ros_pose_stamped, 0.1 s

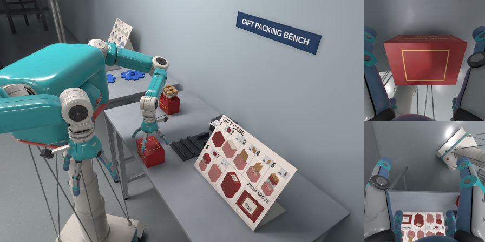R 338 -397 387, -1 1 -100, 0 100 1, 126, tips 0 -73 123, 72 0 123, 0 72 123, -72 0 123. L 344 116 106, 0 -1 -100, 100 -9 0, 126, tips 0 89 112, 89 0 112, 0 -89 113, -89 0 113. Base. Camera 672 -862 916, -14 82 -56, 98 20 4
right_pose: {position: {x: 0.3380, y: -0.3967, z: 0.3871}, orientation: {x: 0.000, y: -1.000, z: -0.003, w: 0.004}}
right_gripper: {position: 0.1261}
right_thumb: {thumb_x: 0.0000, thumb_y: -0.0726, thumb_z: 0.1232}
right_index: {index_x: 0.0724, index_y: 0.0000, index_z: 0.1233}
right_middle: {middle_x: 0.0000, middle_y: 0.0724, middle_z: 0.1233}
right_ring: {ring_x: -0.0724, ring_y: 0.0000, ring_z: 0.1233}
left_pose: {position: {x: 0.3440, y: 0.1160, z: 0.1058}, orientation: {x: 0.738, y: 0.675, z: -0.003, w: 0.001}}
left_gripper: {position: 0.1261}
left_thumb: {thumb_x: 0.0000, thumb_y: 0.0895, thumb_z: 0.1124}
left_index: {index_x: 0.0892, index_y: 0.0000, index_z: 0.1124}
left_middle: {middle_x: 0.0000, middle_y: -0.0890, middle_z: 0.1129}
left_ring: {ring_x: -0.0891, ring_y: 0.0000, ring_z: 0.1130}
base: {forward: 0.0000, left: 0.0000, turn_left: 0.000}

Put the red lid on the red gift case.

right_pose: {position: {x: 0.3379, y: -0.3968, z: 0.3872}, orientation: {x: 0.000, y: -1.000, z: -0.003, w: 0.004}}
right_thumb: {thumb_x: 0.0000, thumb_y: -0.0725, thumb_z: 0.1232}
right_middle: {middle_x: 0.0000, middle_y: 0.0723, middle_z: 0.1233}
left_pose: {position: {x: 0.3433, y: 0.1152, z: 0.0862}, orientation: {x: 0.738, y: 0.675, z: -0.003, w: 0.002}}
left_thumb: {thumb_x: 0.0000, thumb_y: 0.0894, thumb_z: 0.1125}
left_index: {index_x: 0.0891, index_y: 0.0000, index_z: 0.1130}
left_middle: {middle_x: 0.0000, middle_y: -0.0893, middle_z: 0.1127}
left_ring: {ring_x: -0.0893, ring_y: 0.0000, ring_z: 0.1131}
